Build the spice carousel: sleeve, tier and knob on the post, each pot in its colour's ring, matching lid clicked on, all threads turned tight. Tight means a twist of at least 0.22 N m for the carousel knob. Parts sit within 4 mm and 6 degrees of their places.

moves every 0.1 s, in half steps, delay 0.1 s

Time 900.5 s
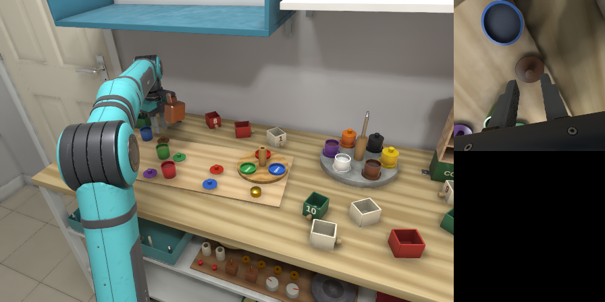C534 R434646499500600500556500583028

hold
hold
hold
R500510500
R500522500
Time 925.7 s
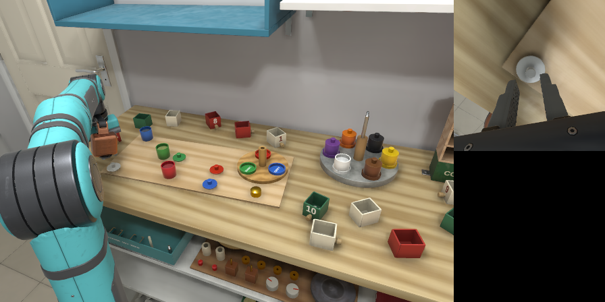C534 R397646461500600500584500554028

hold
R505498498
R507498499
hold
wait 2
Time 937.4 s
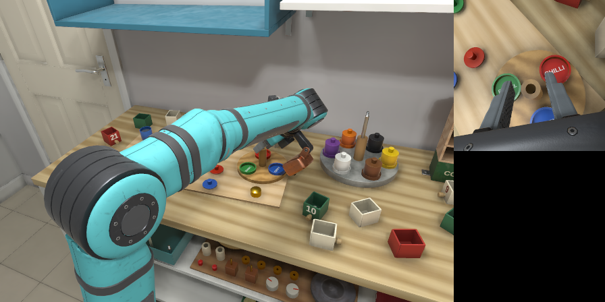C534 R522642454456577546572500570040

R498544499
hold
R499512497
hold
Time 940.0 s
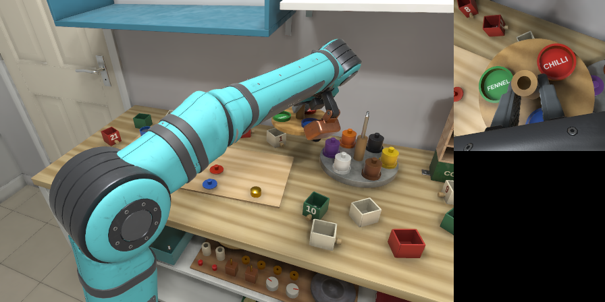C534 R554607455487577562598501520023

R598462499501552498500
R600464500500552500500
R601466498500550500500
R604468497501550498500
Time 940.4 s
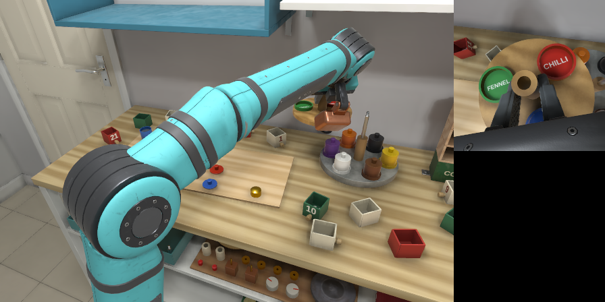C534 R570601456505577563600500492023

R605474495501550498500
R605480495501550498500
R605486495501550498500
R600496495500548500500
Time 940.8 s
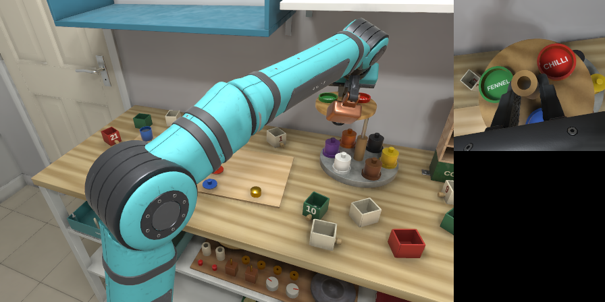C534 R586598455522577560594500466023

R580508497500540500500
R554518497501528498500
R528518497501516498500
hold
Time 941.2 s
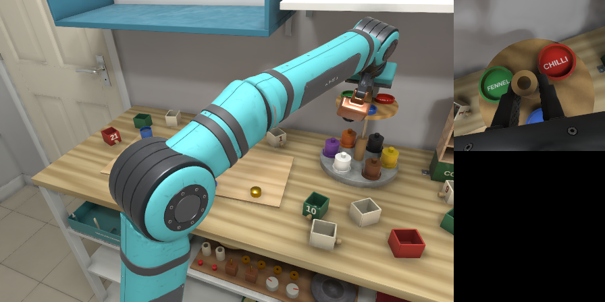C534 R599600455533577554585500447023

hold
hold
R499496497
hold
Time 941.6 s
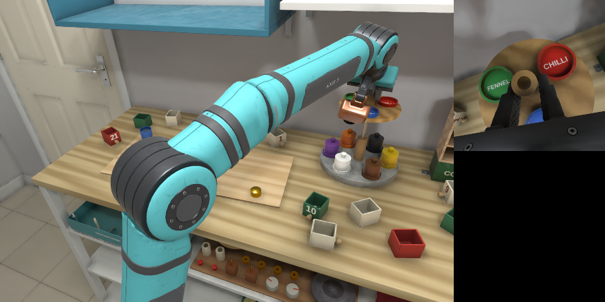C534 R600601455535577553584500446023

R499496497
R499502497
R498508499
R498512499
R496512498
R497512497
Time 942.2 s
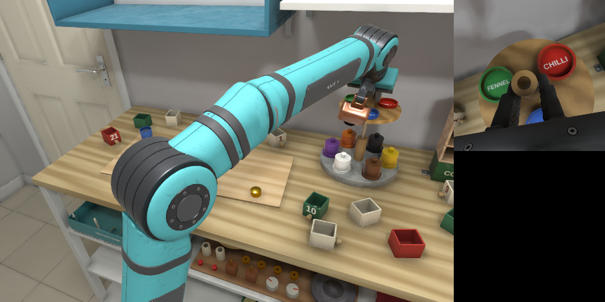C534 R600603455535577553584500446023

R497510497
hold
hold
hold
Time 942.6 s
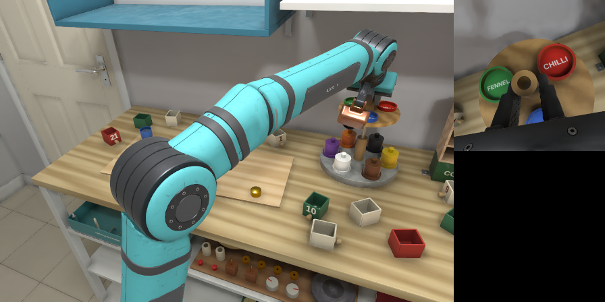C534 R600605455535577553584500446023

hold
R498502499
R498512499
R498524499
R497538497
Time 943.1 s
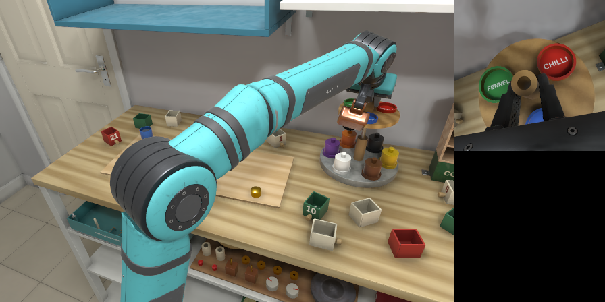C534 R600607455535577553584500446023

R497558497
R497574497
R497576497
R497568497
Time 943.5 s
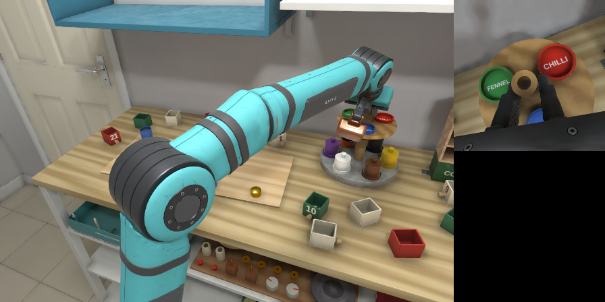C534 R600617455535577553584500446023

R497552497
R497536497
hold
hold
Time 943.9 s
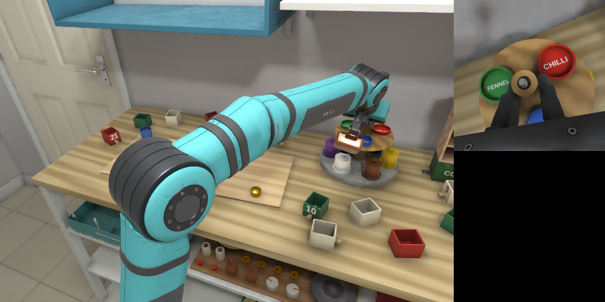C534 R600625455535577553584500446023

R496500498
hold
hold
hold
R499498497500500500515
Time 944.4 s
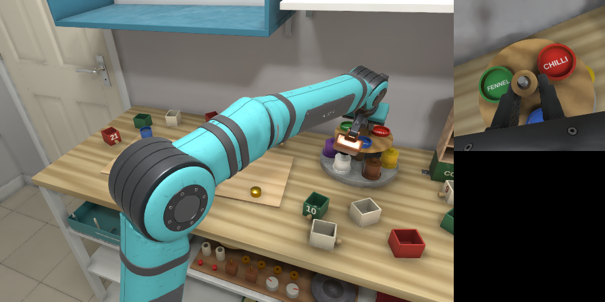C534 R600625455535577553584500446023

hold
hold
hold
R494490493
R487476484
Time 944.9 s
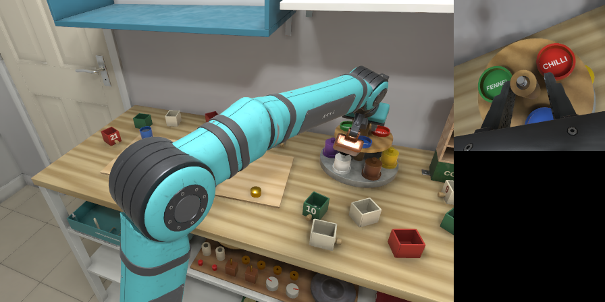C534 R600626455535577553584500446038

R472456468500494500500
R452434451497486501500
R438430443495474502505
R430438446492464503500
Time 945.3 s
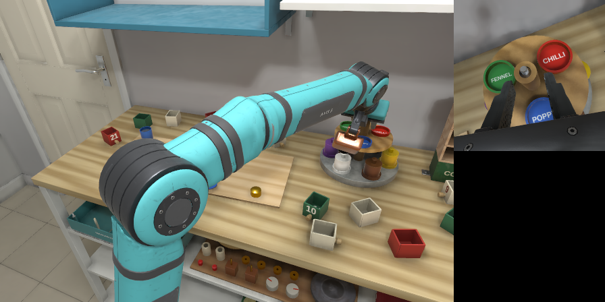C534 R596619450532578554586500449042

R430460456491456505500
R435482470489452504500
R439496476489450504500
R443506482488448503500
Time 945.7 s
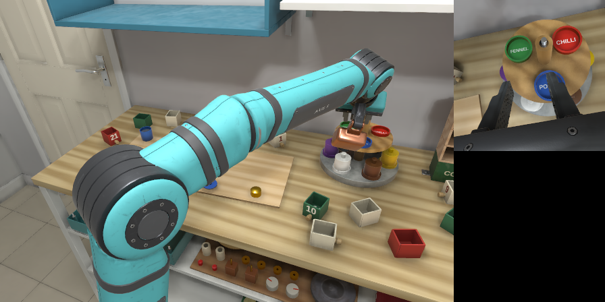C534 R585613443518581556595499470043

R444508484488448503500
R445510485488448502500
R445512485488448502500
R446512483489448500500
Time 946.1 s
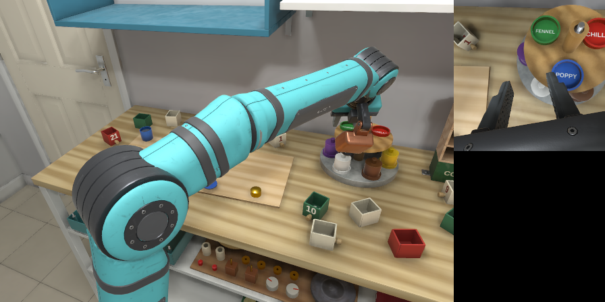C534 R577615441502585553600500498043

R446512483489448500500
R446512483487448499500
R446512483488450497500
R449512482488450497500
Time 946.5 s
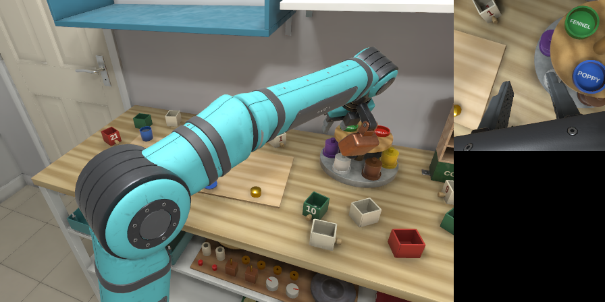C534 R569617439488588546597500526043

R450512480489450495500
R450512480489448495500
R449512482489448495500
R449512482490448493500
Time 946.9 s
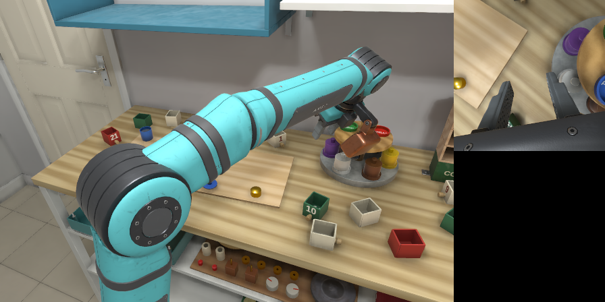C534 R561620436479591536586500551043

R451512481490448493500
R451512481492450492500
R454512480492450492500
R453510482493450491500
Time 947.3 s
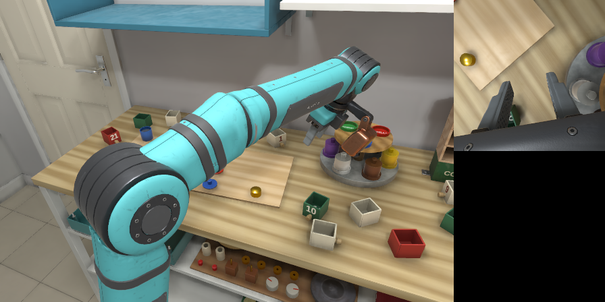C534 R554622434474593525568500573043

R453510482493448491500
R453510482493448491500
R453512482493448491500
R453512482496450489500
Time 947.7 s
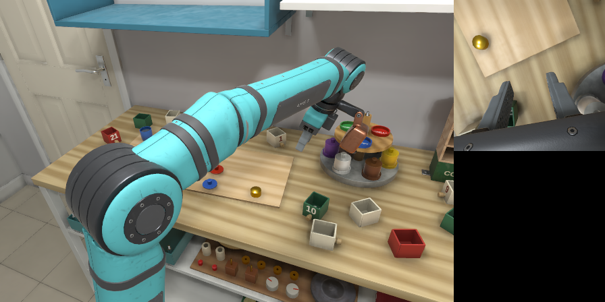C534 R547624431473595514545500589043

R453510482496450489500
R455510483497450488500
R457510484498448488500
R457512484498448488500
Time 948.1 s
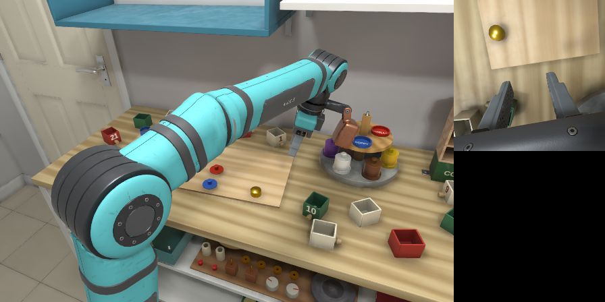C534 R540627429477597504519500598043

R457510484500448489500
R455510483500450489500
R456512485501450487500
R456512485501450487500
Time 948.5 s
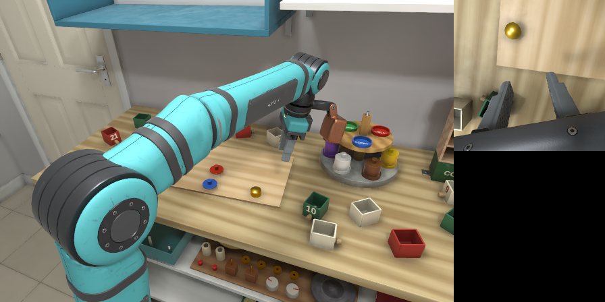C534 R533629426482598498491500600043

R456512485503448488500
R456510485505448489500
R456512485505450489500
R458510486505450489500
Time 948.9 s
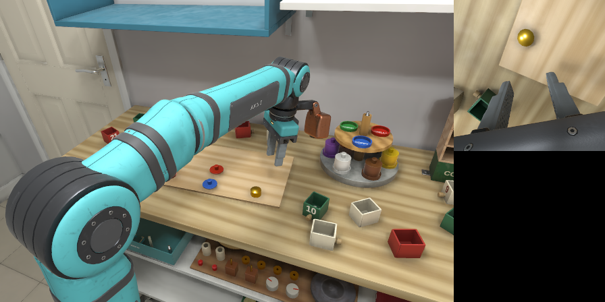C534 R527631424490599496463500593043

R457516488507450490500
R457524488507450490500
R457538488508452492500
R461558490508456492500
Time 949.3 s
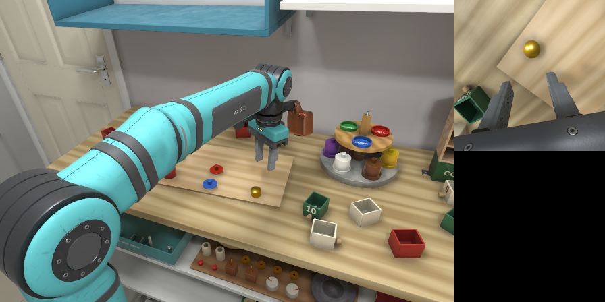C534 R520634423496600497440500580043

R469566491505464493500
R479566493504476495500
R488552497
hold
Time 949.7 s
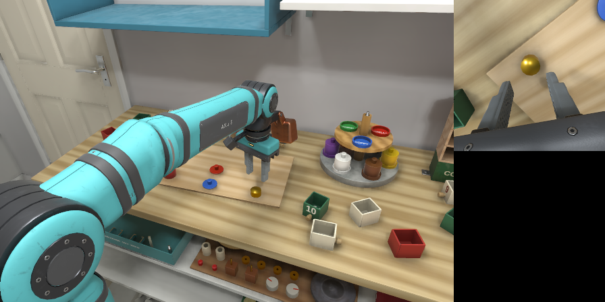C534 R516645422500600499426500567043

hold
hold
hold
hold
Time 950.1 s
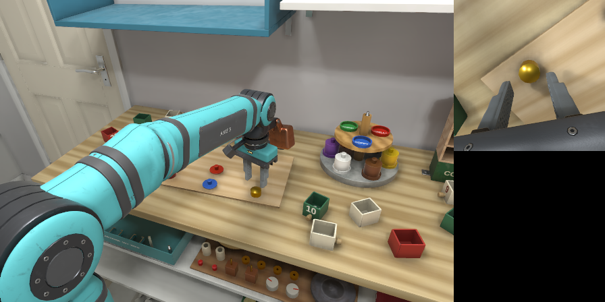C534 R515647422500600500425500566043

R497510497
R497524497
R497540497
R496550498
R498548499
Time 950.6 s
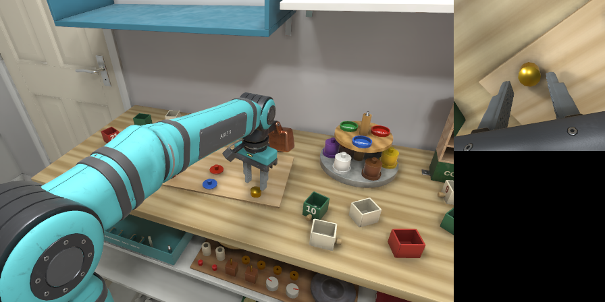C534 R515652421500600500425500566043

R498540499
R499524497
hold
hold
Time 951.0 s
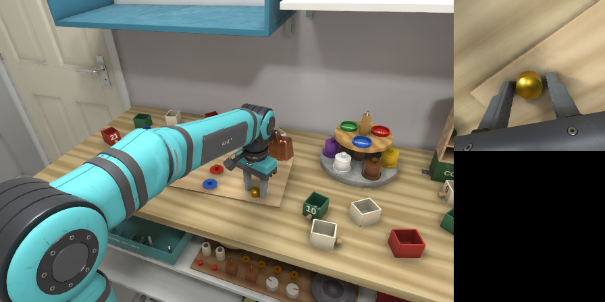C534 R515658421500600500425500566043

R498498499500500500460
R498498499500500500460
R498498499500500500460
hold
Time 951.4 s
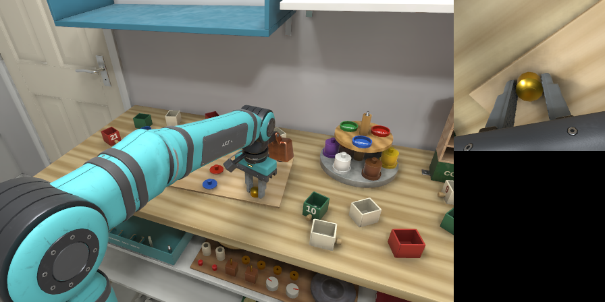C534 R515658421500600500425500566031

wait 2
R501482498500498500500
R504462500500494500500
R515436505500482500500
R528420510500470500500
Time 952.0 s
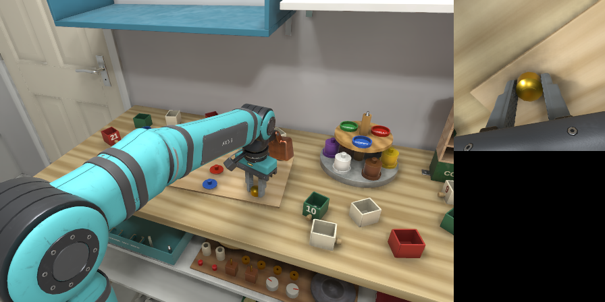C534 R516655422500600500424500565031

R540420513500458500500
R546430515500452500500
R547444516500450500500
R547452516500450500500
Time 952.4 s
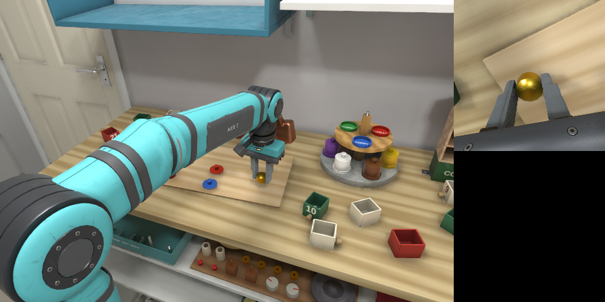C534 R522644424500600500411500546031

R549460517501450498500
R549466517500448500500
R549470517500448500500
R549472517500448500500
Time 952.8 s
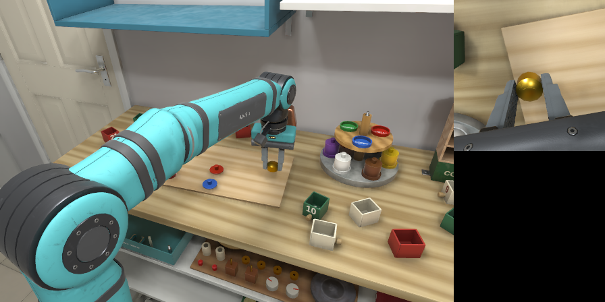C534 R530638427500600500402500520031

R549474517500448500500
R549474517501448498500
R549474517501448498500
R549476517500448500500
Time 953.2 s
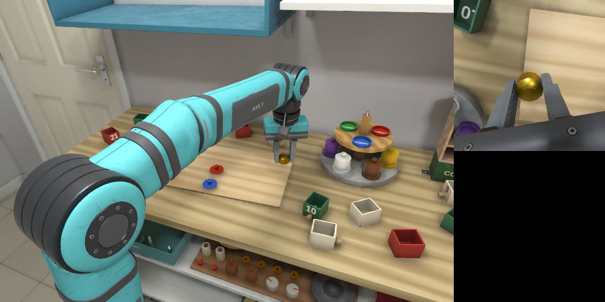C534 R538634430500600500400500492031

R549476517500450500500
R549476517500450500500
R549476517500448500500
R549474517500448500500
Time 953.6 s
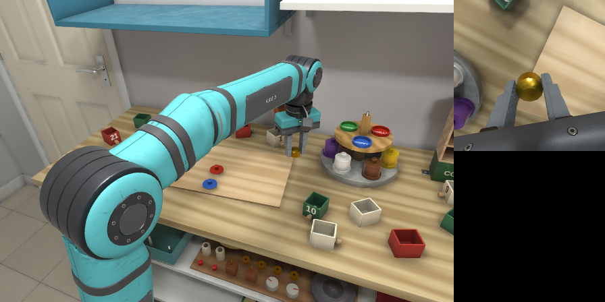C534 R546631433500600500407500464031

R549476517500448500500
R547476518500448500500
R547476516500448500500
R549476517500448500500
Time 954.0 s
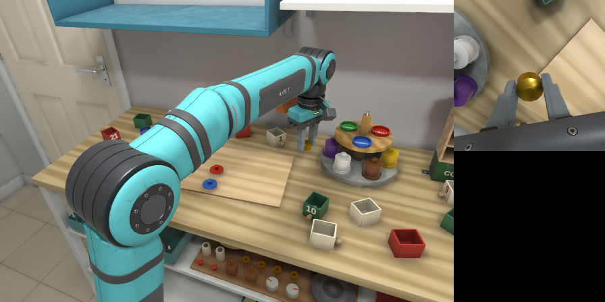C534 R554627436500600500421500439031

R549476517500450500500
R549476517501450498500
R549476519501448498500
R547474516500448500500
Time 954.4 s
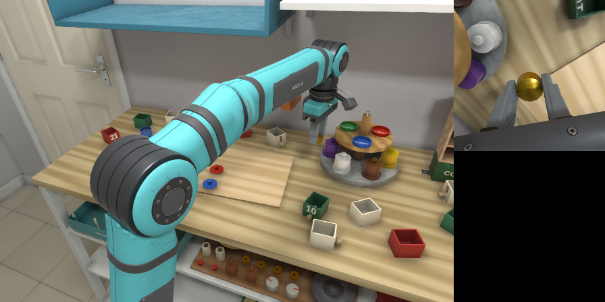C534 R562624439500600500441500420031

R549476517500448500500
R549474517500448500500
R549476517500448500500
R547476516500448500500
